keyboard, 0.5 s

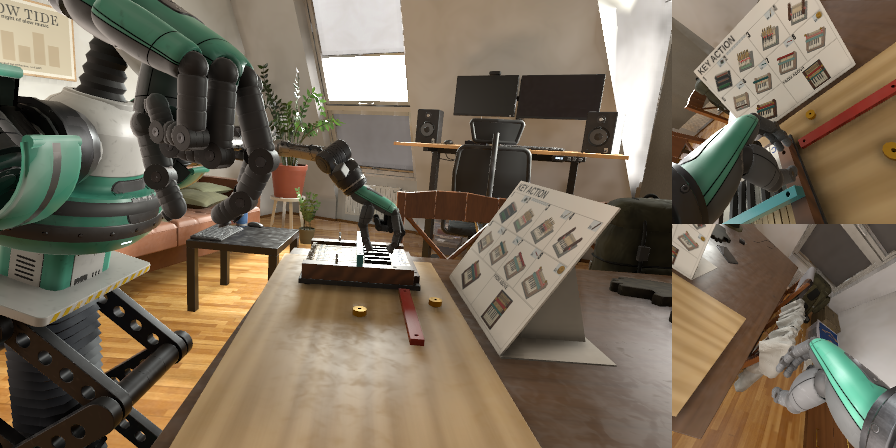R -87 48 290, 1 100 0, 99 -1 -14, 22, tips 15 28 124, 24 65 125, 6 65 125, -10 40 66, -22 39 59. L 111 236 946, 5 100 -2, -100 5 4, 30, tips 15 -24 124, 23 -69 126, 6 -69 126, -10 -40 66, -22 -39 59. Base. Camera 352, 1 20 98, 100 -5 0

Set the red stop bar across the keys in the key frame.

L> d33 f3 s131 i1 e1 j1
